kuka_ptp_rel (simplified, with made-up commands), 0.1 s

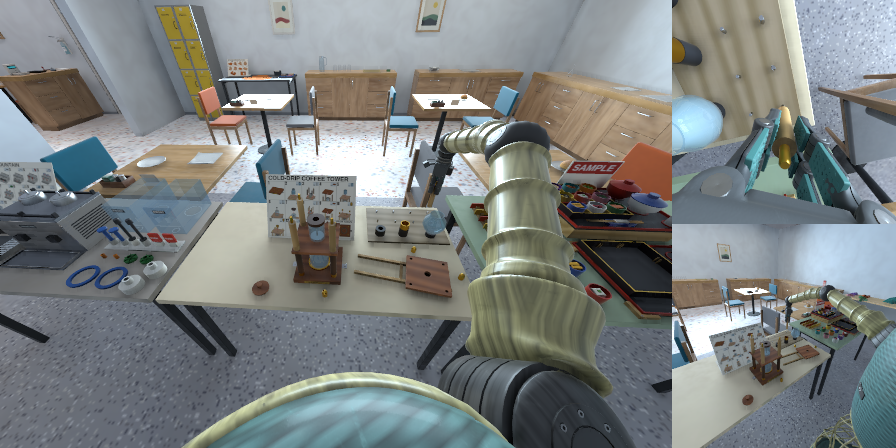R joints 115 51 7 43 -29 -66 -63, 751 -913 166, 0 -1 -100, 49 -87 1, 20. Torso joints 634. Base. Head -27 41. Camera 126 -60 772, 67 -33 -66, -45 -89 -1

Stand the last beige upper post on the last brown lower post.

PTP_REL {A1 0.76, A2 -0.03, A3 -0.35, A4 0.65, A5 -0.23, A6 0.04, A7 0.31}
GRIP(0.0)
